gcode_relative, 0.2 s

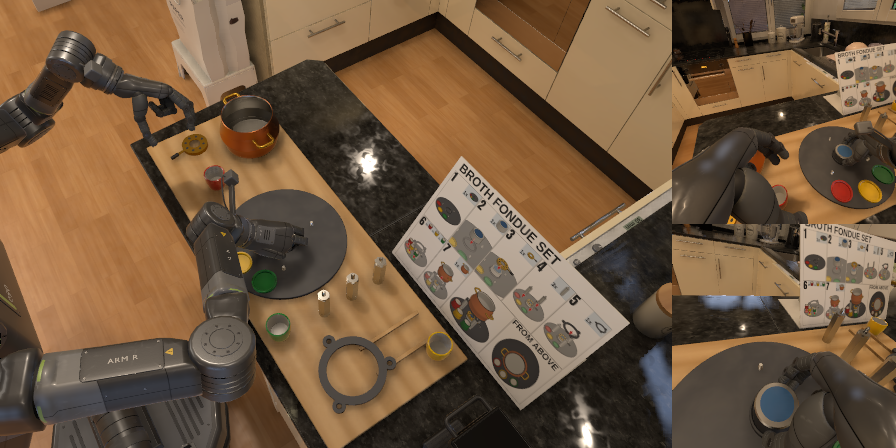R 552 -57 50, 27 31 -91, 77 -64 1, 56, tips 15 11 125, 24 84 125, 6 82 125, -10 43 56, -22 42 51. L 441 172 247, 0 -53 -85, -100 0 0, 66, tips 15 -7 124, 23 -87 126, 6 -88 125, -10 -41 66, -21 -39 60. Base. Camera 310 -640 1074, 30 45 -84, 84 -55 0

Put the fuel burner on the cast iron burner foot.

T1 G91 G1 X0.0 Y0.0 Z0.0 A0.0 B0.0 C0.0 S69.1
T1 M100 (thumb) 0.0 -6.9 0.0
T1 M100 (index) 0.0 5.1 0.0
T1 M100 (middle) 0.0 5.2 0.0
T1 M100 (ring) 0.3 -0.5 2.1
T1 M100 (little) 0.6 -2.0 3.0
T2 G91 G1 X0.0 Y0.0 Z0.0 A0.0 B0.0 C0.0 S65.3
